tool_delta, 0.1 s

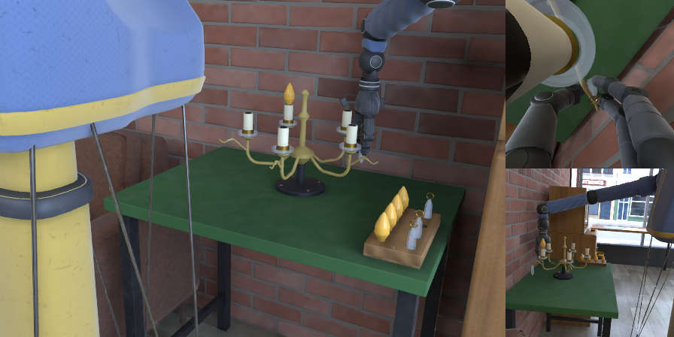R 351 422 1502, 0 100 0, -1 0 100, 2, tips 0 -13 177, 15 12 178, -15 10 178. Base. Camera 520, 1 32 95, 100 -2 0

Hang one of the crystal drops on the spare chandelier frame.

R501500504500500500504t500497500i500503500m500503500 B500500500
